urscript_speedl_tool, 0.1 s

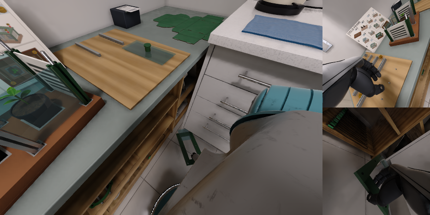R 257 899 149, 10 99 5, -29 -2 96, 32, tips 16 24 124, 23 71 126, 6 70 126. L -431 110 -297, -1 100 0, 50 0 -87, 20, tips 15 -30 124, 24 -65 125, 7 -65 125. Base. Head -47 54. Camera 1053, 0 81 59, 100 0 0

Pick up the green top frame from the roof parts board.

speedl(in_tool([0.005, -0.019, -0.011, -0.02, 0.00, -0.17]), a=5) # right
rq_move(211) # right
set_thumb([0.000, 0.000, 0.000]) # right
set_index([0.000, 0.000, 0.000]) # right
set_middle([0.000, 0.000, 0.000]) # right
speedl(in_tool([0.000, 0.000, 0.000, 0.00, 0.00, 0.00]), a=5) # left
rq_move(201) # left
set_thumb([0.000, 0.000, 0.000]) # left
set_index([0.000, 0.000, 0.000]) # left
set_middle([0.000, 0.000, 0.000]) # left
set_base([0.000, 0.000, 0.00])
set_head([0.00, 0.00])
